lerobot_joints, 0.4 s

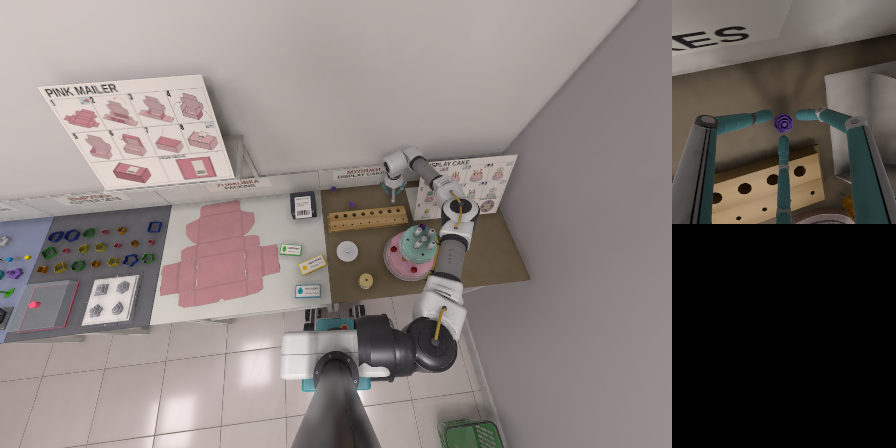R joints 84 32 -108 50 -93 69 -32, 699 -312 32, 8 -19 -98, -60 -80 10, 37, tips 0 -25 199, 22 13 200, -22 12 199. Torso joints 409. Base. Camera 50 -10 1111, 42 -1 -91, -3 -100 0
{"j1.pos": 84.3, "j2.pos": 32.1, "j3.pos": -108.0, "j4.pos": 49.7, "j5.pos": -93.0, "j6.pos": 69.1, "j7.pos": -32.3, "grip.pos": 21, "thumb_x.pos": 0.0, "thumb_y.pos": -24.5, "thumb_z.pos": 199.3, "index_x.pos": 21.8, "index_y.pos": 12.6, "index_z.pos": 199.7, "middle_x.pos": -22.1, "middle_y.pos": 12.3, "middle_z.pos": 199.3, "t1.pos": 408.6, "forward.pos": 0.0, "left.pos": 0.0, "turn_left.pos": 0.0}

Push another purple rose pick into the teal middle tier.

{"j1.pos": 84.3, "j2.pos": 32.1, "j3.pos": -108.0, "j4.pos": 49.7, "j5.pos": -93.0, "j6.pos": 69.0, "j7.pos": -32.3, "grip.pos": 15, "thumb_x.pos": 0.0, "thumb_y.pos": -19.3, "thumb_z.pos": 199.3, "index_x.pos": 15.5, "index_y.pos": 8.9, "index_z.pos": 199.8, "middle_x.pos": -18.1, "middle_y.pos": 10.3, "middle_z.pos": 199.3, "t1.pos": 408.7, "forward.pos": 0.0, "left.pos": 0.0, "turn_left.pos": 0.0}
